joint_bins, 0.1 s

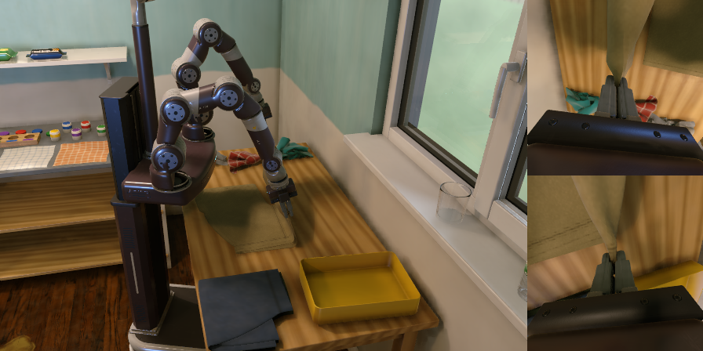R joints -13 13 51 93 10 8 76, 443 -93 148, 26 9 -96, 92 28 28, 9. L joints 29 -12 33 129 12 15 66, 313 317 263, 26 9 -96, -92 -28 -28, 6. Torso joints 730. Base. Camera 509 -1489 1074, -10 87 -49, 99 12 1

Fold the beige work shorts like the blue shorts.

128 128 128 128 128 128 128 13 128 128 128 128 128 128 129 17 128 128 128 128
